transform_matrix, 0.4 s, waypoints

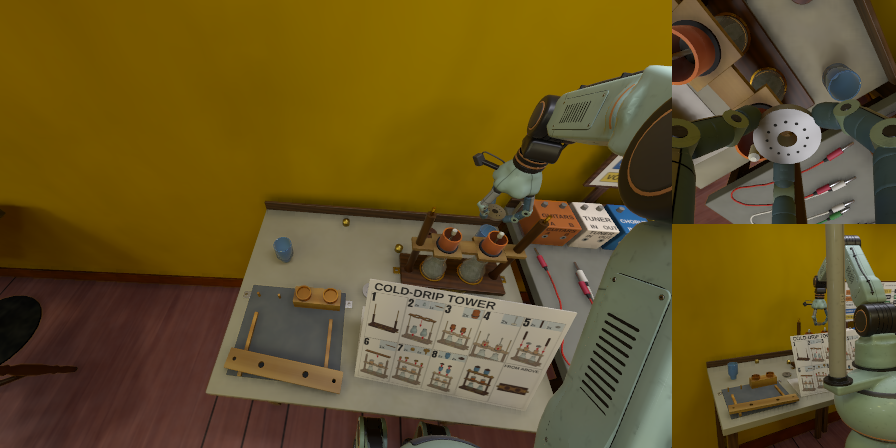R 533 -129 995, 1 0 -100, 42 -91 1, 44, tips 0 -27 146, 28 16 146, -27 16 146. Base. Head 6 52. Camera 47 218 1516, 61 6 -79, 10 -99 0
matrix: 0.907 0.422 0.011 0.533 0.422 -0.907 -0.001 -0.129 0.010 0.006 -1.000 0.995; gripper: 0.044; thumb: 0.000 -0.027 0.146; index: 0.028 0.016 0.146; middle: -0.027 0.016 0.146
base: 0.000 0.000 0.000
head: 0.104 0.908

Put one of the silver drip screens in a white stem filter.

matrix: 0.918 0.396 0.002 0.485 0.396 -0.918 -0.002 -0.144 0.001 0.003 -1.000 1.009; gripper: 0.030; thumb: 0.000 -0.016 0.142; index: 0.011 0.007 0.140; middle: -0.011 0.006 0.140
